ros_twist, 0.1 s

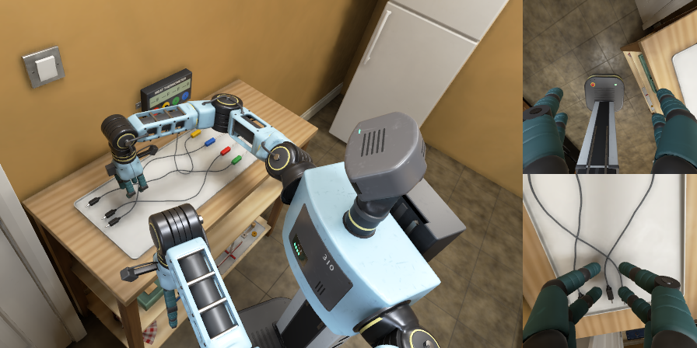R 425 -449 90, -6 -2 -100, -29 96 0, 21, tips 18 -19 131, 19 19 131, -19 19 131, -19 -19 131. L 407 -59 231, 0 0 -100, 0 -100 0, 112, tips 19 66 131, 19 -66 131, -19 -66 131, -19 66 131. Base. Camera 496 238 948, -40 -55 -74, -90 40 19

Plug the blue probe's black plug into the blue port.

right_twist: {linear: {x: 0.097, y: 0.103, z: -0.104}, angular: {x: 0.01, y: -0.01, z: 0.37}}
right_gripper: {position: 0.022}
right_thumb: {thumb_x: 0.000, thumb_y: 0.000, thumb_z: 0.000}
right_index: {index_x: 0.000, index_y: 0.000, index_z: 0.000}
right_middle: {middle_x: 0.000, middle_y: 0.000, middle_z: 0.000}
right_ring: {ring_x: 0.000, ring_y: 0.000, ring_z: 0.000}
left_twist: {linear: {x: 0.000, y: 0.000, z: 0.000}, angular: {x: 0.00, y: 0.00, z: 0.00}}
left_gripper: {position: 0.112}
left_thumb: {thumb_x: 0.000, thumb_y: 0.000, thumb_z: 0.000}
left_index: {index_x: 0.000, index_y: 0.000, index_z: 0.000}
left_middle: {middle_x: 0.000, middle_y: 0.000, middle_z: 0.000}
left_ring: {ring_x: 0.000, ring_y: 0.000, ring_z: 0.000}
cmd_vel: {linear: {x: 0.000, y: 0.000}, angular: {z: 0.00}}
